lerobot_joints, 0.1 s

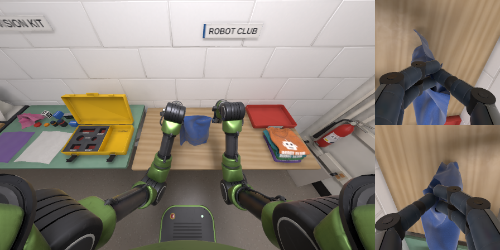R joints -7 16 127 -3 -87 -172, 581 -163 303, 27 8 -96, -96 2 -27, 0, tips 0 -11 146, 12 4 148, -12 4 148. L joints -25 19 122 -22 -88 -157, 574 43 301, 27 -6 -96, 96 12 27, 0, tips 0 4 144, 12 -5 146, -12 -7 146. Torso joints 657. Base. Head 0 52. Camera 106 -4 856, 62 0 -79, 0 -100 0
{"right_j1.pos": -6.8, "right_j2.pos": 15.8, "right_j3.pos": 127.3, "right_j4.pos": -2.9, "right_j5.pos": -87.3, "right_j6.pos": -172.3, "right_grip.pos": 0, "right_thumb_x.pos": 0.0, "right_thumb_y.pos": -10.8, "right_thumb_z.pos": 146.5, "right_index_x.pos": 11.5, "right_index_y.pos": 3.6, "right_index_z.pos": 147.8, "right_middle_x.pos": -11.5, "right_middle_y.pos": 3.7, "right_middle_z.pos": 147.9, "left_j1.pos": -25.1, "left_j2.pos": 18.8, "left_j3.pos": 122.0, "left_j4.pos": -22.4, "left_j5.pos": -88.4, "left_j6.pos": -156.9, "left_grip.pos": 0, "left_thumb_x.pos": 0.0, "left_thumb_y.pos": 3.8, "left_thumb_z.pos": 144.3, "left_index_x.pos": 11.5, "left_index_y.pos": -5.3, "left_index_z.pos": 145.9, "left_middle_x.pos": -11.5, "left_middle_y.pos": -7.5, "left_middle_z.pos": 145.7, "t1.pos": 656.8, "forward.pos": 0.0, "left.pos": 0.0, "turn_left.pos": 0.0, "pan.pos": 0.1, "tilt.pos": 52.0}

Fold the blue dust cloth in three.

{"right_j1.pos": -7.1, "right_j2.pos": 16.0, "right_j3.pos": 126.9, "right_j4.pos": -3.2, "right_j5.pos": -87.2, "right_j6.pos": -172.2, "right_grip.pos": 0, "right_thumb_x.pos": 0.0, "right_thumb_y.pos": 9.2, "right_thumb_z.pos": 136.5, "right_index_x.pos": 11.5, "right_index_y.pos": -12.6, "right_index_z.pos": 140.0, "right_middle_x.pos": -11.5, "right_middle_y.pos": -12.9, "right_middle_z.pos": 139.9, "left_j1.pos": -24.7, "left_j2.pos": 18.8, "left_j3.pos": 121.8, "left_j4.pos": -21.9, "left_j5.pos": -88.2, "left_j6.pos": -157.0, "left_grip.pos": 0, "left_thumb_x.pos": 0.0, "left_thumb_y.pos": -11.5, "left_thumb_z.pos": 135.7, "left_index_x.pos": 11.5, "left_index_y.pos": 6.4, "left_index_z.pos": 140.5, "left_middle_x.pos": -11.5, "left_middle_y.pos": 4.8, "left_middle_z.pos": 140.5, "t1.pos": 656.8, "forward.pos": -23.2, "left.pos": -25.5, "turn_left.pos": 0.0, "pan.pos": 0.1, "tilt.pos": 52.1}
